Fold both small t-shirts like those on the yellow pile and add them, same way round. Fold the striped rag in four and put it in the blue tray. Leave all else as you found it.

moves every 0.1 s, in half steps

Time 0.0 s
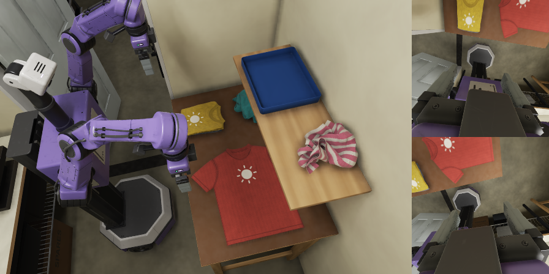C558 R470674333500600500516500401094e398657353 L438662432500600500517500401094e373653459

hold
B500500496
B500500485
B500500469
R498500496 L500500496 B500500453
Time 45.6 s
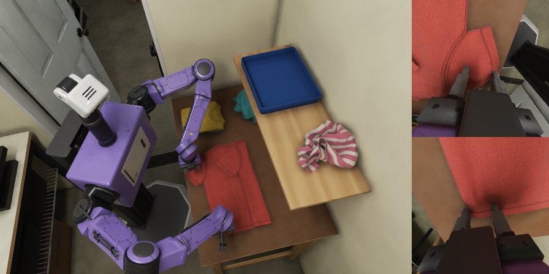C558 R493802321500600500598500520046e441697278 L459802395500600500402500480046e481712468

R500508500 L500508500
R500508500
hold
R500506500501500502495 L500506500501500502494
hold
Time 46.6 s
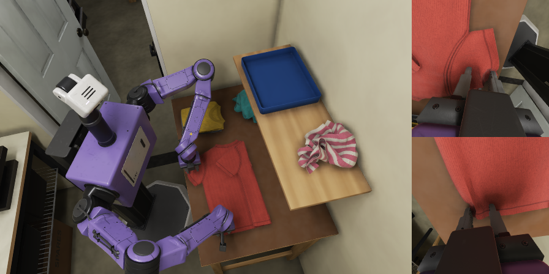C558 R493803321501600500598499520032e441697279 L459803395500600500402500480032e481712467

R500506500501500502500
R499506498501500502495 L503506501500500500495
hold
R497506499501500502495 L501506502502500499495
hold
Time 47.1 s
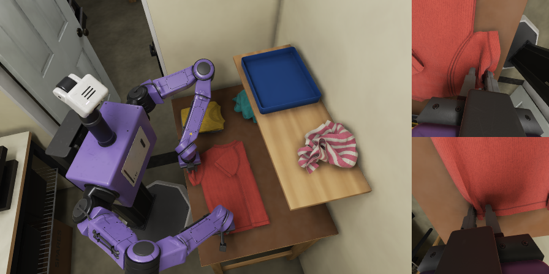C558 R493803321501600500598499520023e441697279 L459803395501600500402501480022e481712468

R497508499501500502496 L500506500501500502496
L500506500501500502500
R497508499500500500494 L500506500501500502495
hold
R499506498499500503493 L502506499500500500493
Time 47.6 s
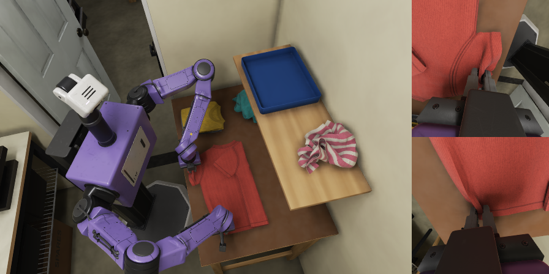C558 R493803321501600500598499520005e441697279 L459803395500600500402500480005e481712467

R499508498499500503493 L503506501500500500493
R500508500 L501506502500500500495
hold
hold
hold
R500506500
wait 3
R500508500
hold
hold
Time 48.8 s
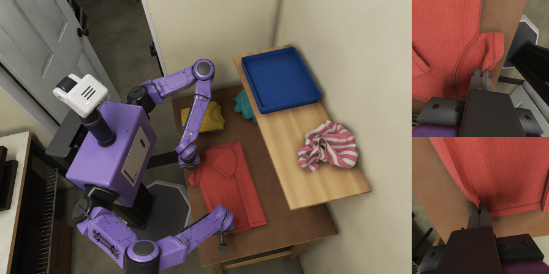C558 R493803321500600500598500520005e441697279 L459803395500600500402500480003e481712467

R500506500
hold
hold
R500508500
hold
R500506500
hold
hold
R500508500
hold
hold
R500506500
hold
hold
R500508500
hold
R500506500
hold
hold
R500508500
hold
hold
R500506500
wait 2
R500508500
hold
R500506500
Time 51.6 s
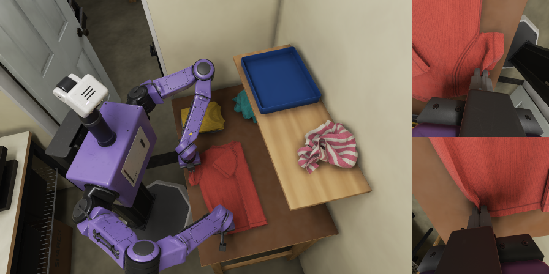C558 R493803321500600500598500520005e441697279 L459803395500600500402500480003e481712467

hold
hold
R500508500
hold
hold
R500506500
hold
hold
R500508500
hold
R500506500
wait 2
R500504500500500504500 L503498501500500504500
R502502499499500507500 L505490502
R502498499498500510500 L510476502498500510500
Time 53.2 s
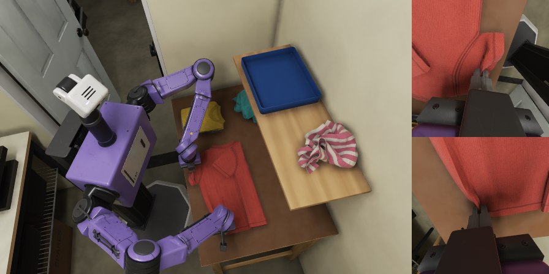C558 R493803321499600500598501520005e441697279 L459802395499600500402499480003e481712468

R502494499498498513500 L513464502498500513500
R503490501498498513500 L514456501497500515500
R503488501499500514500 L517456502499500514500
R505488502498500513500 L522460504498500513500e484494525
R507488501498500513500 L528466506498500513500
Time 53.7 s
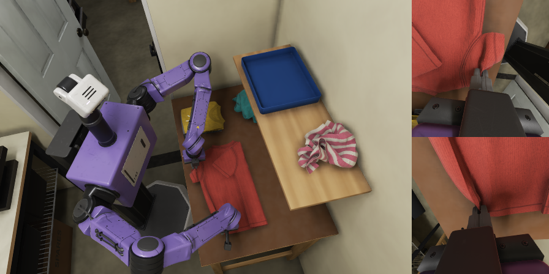C558 R494800321489599498597511520005e444698282 L463793395489599498403489480003e477708474

R508490502498500513500 L531470506498500513500
R508490502498500513500 L533470507498500513500
R507492501498500513500 L536474508498500513500
R509492500497500511500 L538478507498500513500
R510494502497500511500 L539482509498500513500
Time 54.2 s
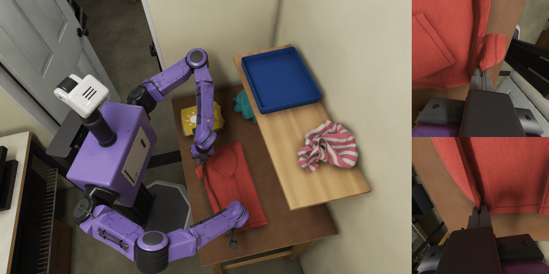C558 R496798321479598496596521520005e447700286 L470787397479598496404479480003e474708479

R511496503497500511500 L540486508498500513500
R509496504498500513500 L541488510498500513500
R510496502498500513500 L541490510498500513500
R510496502498500513500 L541494510497500511500e501512502
R510498502497500511500 L543498509498500510500e505516497
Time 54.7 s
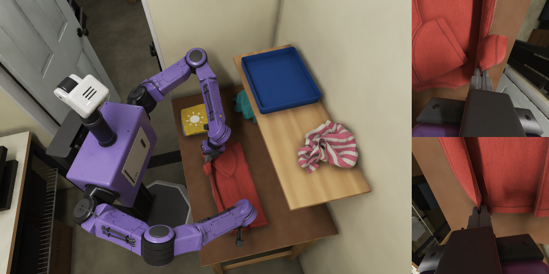C558 R498797321470595494593530520005e450702291 L480784399470595494407470481003e474708480

R510500502497500511500 L543504509498500510500e505514497
R510500502497500511500 L543506509498500513500
R510502502498500513500 L543508509498500513500
R510500502498500513500 L543510509498500513500
R508502502498500513500 L539516509498500513500
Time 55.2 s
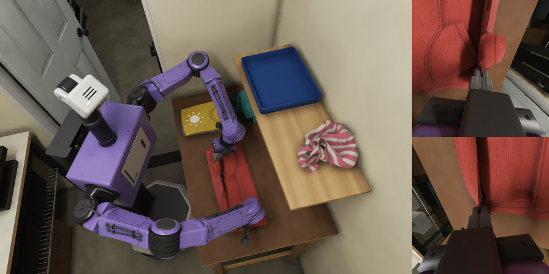C558 R500797322461592492590539519005e454707297 L490785401462592493410461481003e476711478

R508504502498500513500 L536522508498500513500
R508506502498500513500 L534526509498500513500
R507506501498500513500 L533528507498500513500
R507506501498500513500 L531530506498498513500
R505506502496500514500 L525534505498500513500
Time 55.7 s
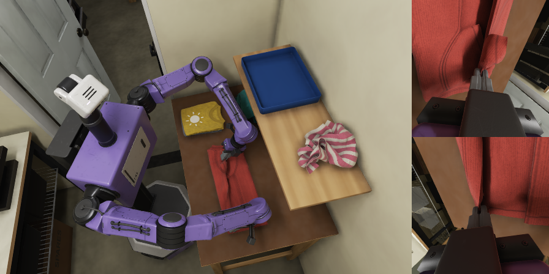C558 R502798322453588491586548518005e456713303 L497791403452587491414452482003e479715473

R504508500496500514500 L519538506496500514500
R503508501496500514500 L515538503496500514500
R503506501498500513500 L511534503497498511500
R501504502 L507526501498500508500
R500504500500498504500 L504516500498500505500e502518492
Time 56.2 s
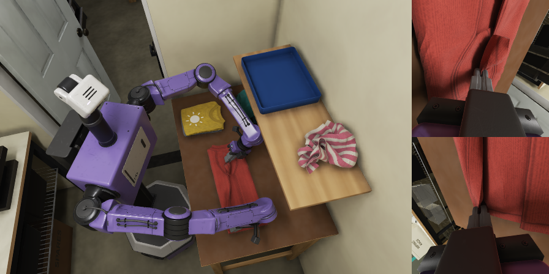C558 R503800323444582489580557517005e458722311 L501798404445582489419443483003e481720469

hold
R498500501
L500498500
hold
hold
hold
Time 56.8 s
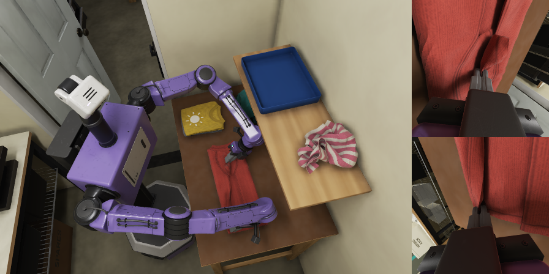C558 R503800323444582488580557518005e458723311 L501799404444582488420442483003e481722468

R504492500501502497522 L503490501501500497523
R508484502501502493500 L506482503502500492500
R519488506501502486500 L519482506503500485500
R528496506502502478500 L531492506505500479500
R535500506505502475500 L538498507505500475500
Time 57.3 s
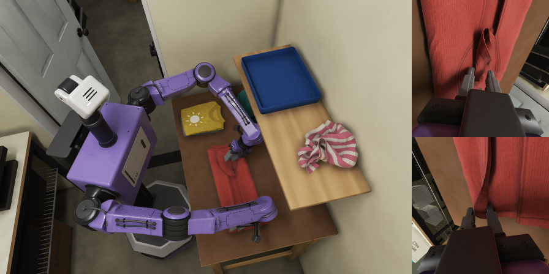C558 R505798323448585489583553517027e458719309 L503797404449585490417448483026e481719469

R535500506506500474500 L539500509505500475500
R536500508506500474500 L539500509506500474500
R536500508506500472500 L539500509506500474500
R536500508504500473500 L538498507506500474500e496496509
R533496507505500475500 L536496508505500475500e495498512
